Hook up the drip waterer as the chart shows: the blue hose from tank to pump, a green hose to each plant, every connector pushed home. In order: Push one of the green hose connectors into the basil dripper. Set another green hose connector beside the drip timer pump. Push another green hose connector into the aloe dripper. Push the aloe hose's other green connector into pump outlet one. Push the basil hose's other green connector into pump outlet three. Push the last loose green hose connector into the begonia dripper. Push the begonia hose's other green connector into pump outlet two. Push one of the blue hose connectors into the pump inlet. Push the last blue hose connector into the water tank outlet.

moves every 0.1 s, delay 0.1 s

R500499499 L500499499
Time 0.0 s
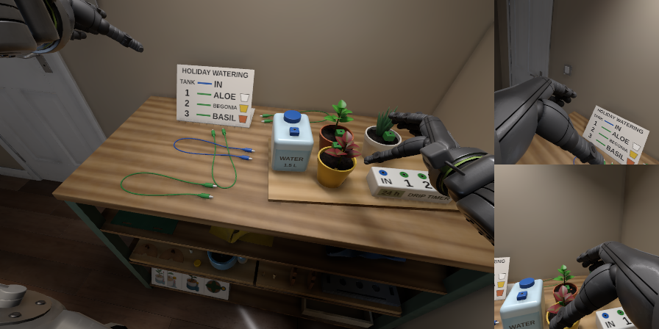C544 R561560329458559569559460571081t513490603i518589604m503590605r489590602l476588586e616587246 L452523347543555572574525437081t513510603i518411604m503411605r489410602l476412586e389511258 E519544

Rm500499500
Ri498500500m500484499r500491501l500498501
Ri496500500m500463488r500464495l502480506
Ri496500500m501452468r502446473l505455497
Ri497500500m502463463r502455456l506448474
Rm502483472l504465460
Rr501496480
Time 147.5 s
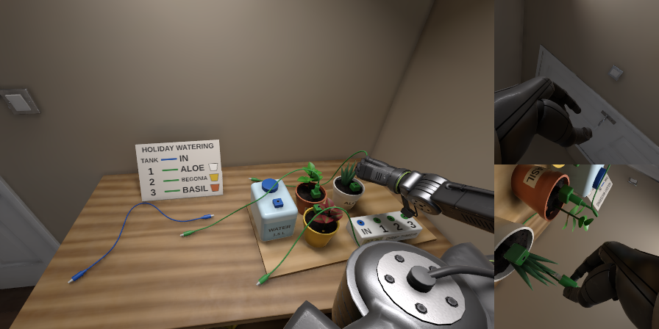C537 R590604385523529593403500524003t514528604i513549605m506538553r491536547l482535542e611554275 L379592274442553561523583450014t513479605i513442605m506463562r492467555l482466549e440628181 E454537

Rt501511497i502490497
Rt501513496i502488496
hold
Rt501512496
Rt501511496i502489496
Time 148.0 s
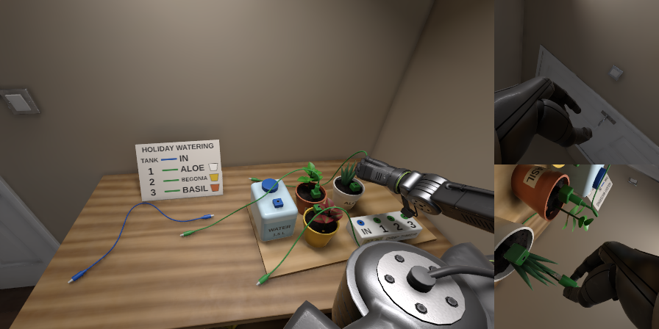C537 R590604385523529593403500524003t514528604i514549605m506538553r491536547l482535542e611554275 L379592274442553561523583450014t513479605i513442605m506463562r492467555l482466549e440628181 E454537

R500502499t501511497
R500512501t501510497
R500523502i501489496e499515509
R500527502
R500525501
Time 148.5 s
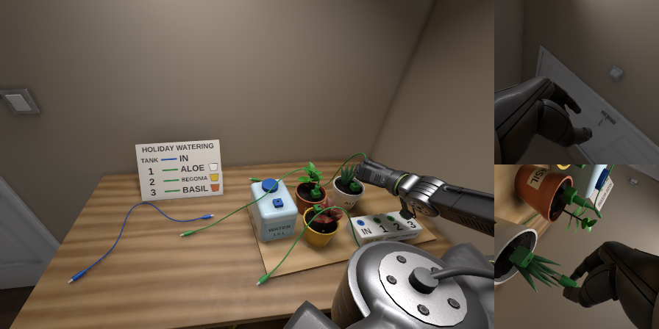C537 R590607386523529593403500524003t514528604i514549605m506538553r491536547l482535542e611557276 L379592274442553561523583450014t513479605i513442605m506463562r492467555l482466549e440628181 E454537

R500520500i501490497
R499514499
R499510499
R499507499
R499505499t501509497i502491496
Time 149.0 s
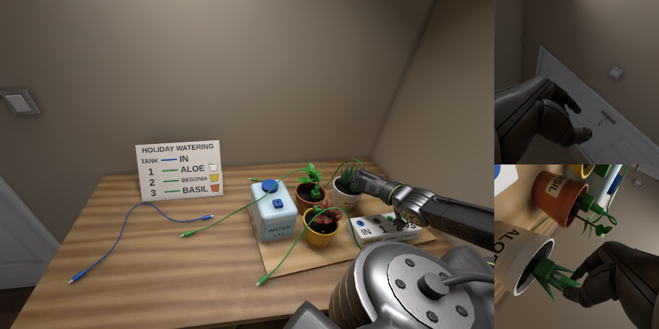C537 R590616386523529593403500524003t514528604i513549605m506538553r491536547l482535542e611563278 L378592274442553561523583450014t513479605i513442605m506463562r492467555l482466549e440628181 E454537

R499503498i502491497
R499502497i501492497
R499501496t501510497i501490497
Rt501511497i501488496
Rt502514496i503485495
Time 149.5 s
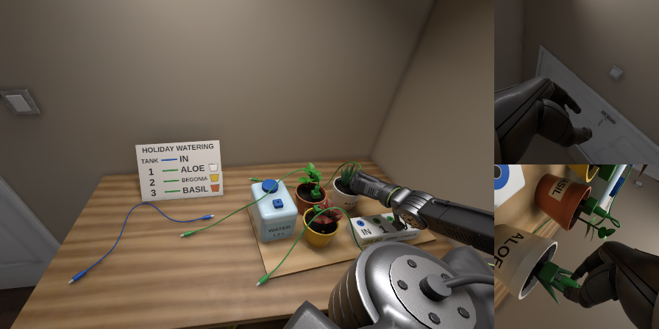C537 R590617386523529593403500524003t513528604i513550605m506538553r491536547l482535542e611564278 L379592274442553561523583450014t513479605i513442605m506463562r492467555l482466549e440628181 E454537

Rt502516494i503483493
Rt503520492i504480491
Rt503523490i504476488
Rt504526488i506474486
Rt504527487i506473485
hold
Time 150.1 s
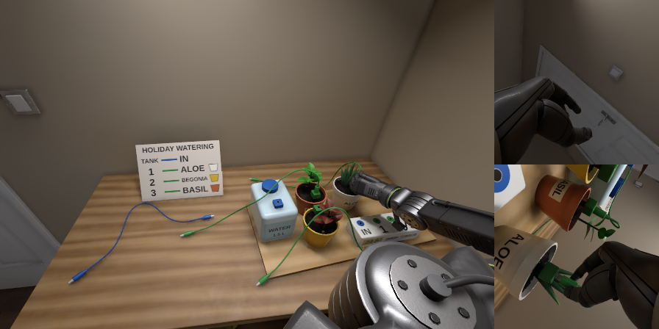C537 R590617386523529593403500524002t513529604i513549605m506538553r491536547l482535542e611564277 L379592274442553561523583450014t513479605i513442605m506463562r492467555l482466549e440628181 E454537

hold
hold
R501501499501500503500
R502503500502500507500
R502504500502500508500
R502504500502500506500
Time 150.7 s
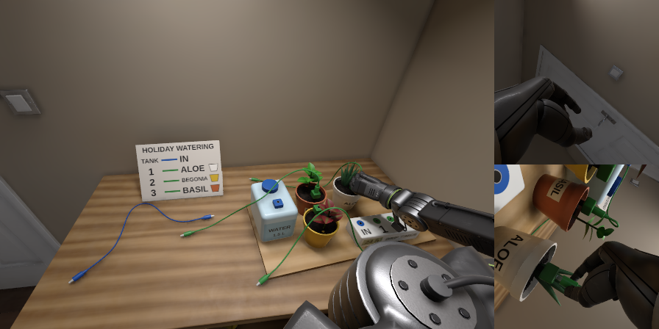C537 R590618386522529593403495524002t513529604i513549605m506538553r491536547l482535542e611564278 L379592274442553561523583450014t513479605i513442605m506463562r492467555l482466549e440628181 E454537

R501504500
hold
hold
hold
hold
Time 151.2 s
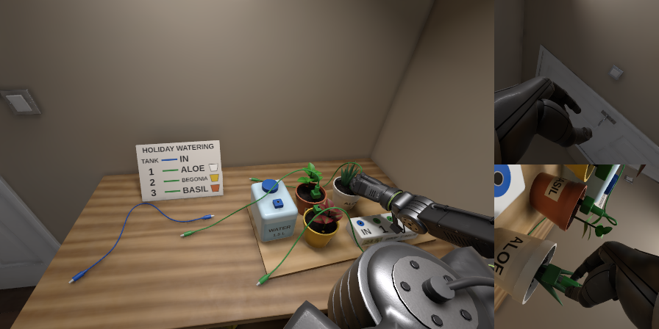C537 R590619386521529594403491524002t512529604i513549605m506538553r491536547l482535542e611566278 L379593274442553561523583450014t513479605i513442605m506463562r492467555l482466549e440628181 E454537

R502502500
R503503500
R503504500
R502505500t507526488
R502505500
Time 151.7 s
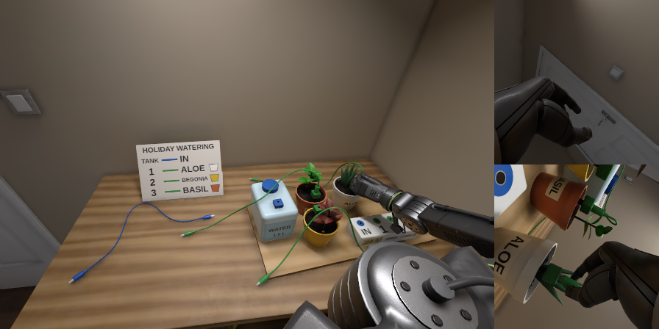C537 R591619386520528594403491524001t512530604i513550605m506538553r491536547l482535542e611566279 L379593274442553562523583450014t513479605i513442605m506463562r492467555l482466549e441628181 E454537

R502505500499500500500
hold
R502504501
hold
hold
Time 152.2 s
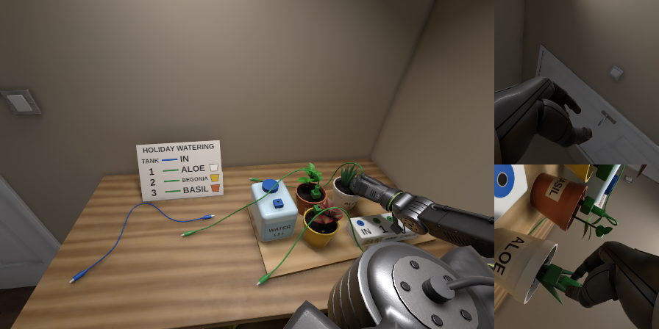C537 R591619386520528594403491523002t512530604i513550605m506538553r491536547l482535542e611566279 L379593274442553562523583450014t513479605i513442605m506463562r492467555l482466549e441628181 E454537

R502505501
R502507501
hold
hold
hold
